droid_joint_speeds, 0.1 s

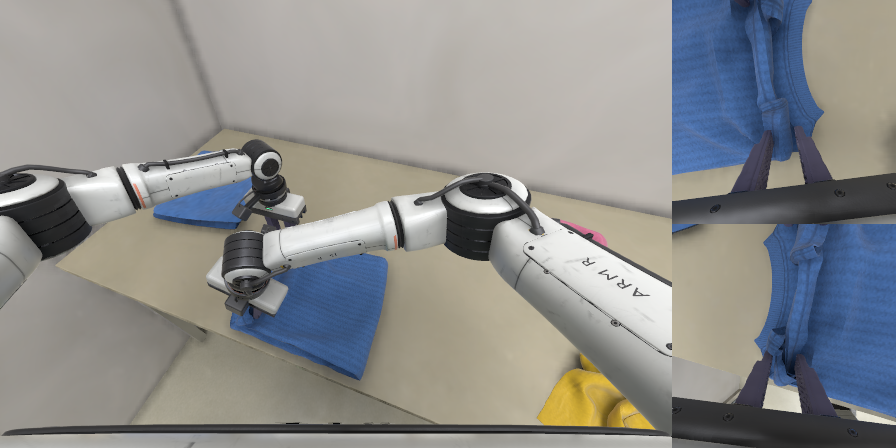R joints 76 -10 -104 84 -112 62 120, 354 192 835, 10 27 -96, -33 -90 -29, 34. L joints 76 24 -94 72 83 -76 -151, 533 130 834, -2 -4 -100, 35 94 -5, 33. Torso joints 407. Base. Head 0 50. Camera 147 0 1371, 64 0 -77, 0 -100 0

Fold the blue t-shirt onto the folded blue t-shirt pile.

[-0.04, 0.05, 0.01, 0.01, -0.08, -0.14, -0.01, 0.71, 0.06, 0.06, -0.11, 0.10, -0.07, 0.07, 0.07, 0.71, 0.003, 0.000, 0.000, 0.00, 0.00, 0.00]
